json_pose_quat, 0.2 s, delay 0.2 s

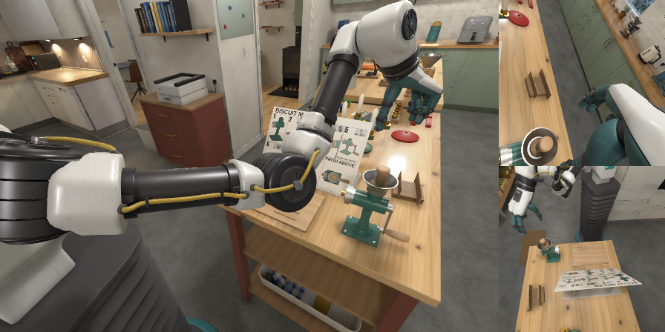R 478 -654 1256, 2 -1 -100, 57 -82 2, 83, tips 15 -3 124, 24 96 126, 6 96 125, -10 40 66, -21 39 59. Base. Camera -95 -500 1492, 77 31 -56, 32 -94 -8
{"arm": {"position": [0.478, -0.654, 1.256], "rotation": [0.009, 0.955, 0.297, 0.010], "gripper": 0.083, "thumb": [0.015, -0.003, 0.124], "index": [0.024, 0.096, 0.126], "middle": [0.006, 0.096, 0.125], "ring": [-0.010, 0.040, 0.066], "little": [-0.021, 0.039, 0.059]}, "base": [0.000, 0.000, 0.000]}

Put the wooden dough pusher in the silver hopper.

{"done": true}
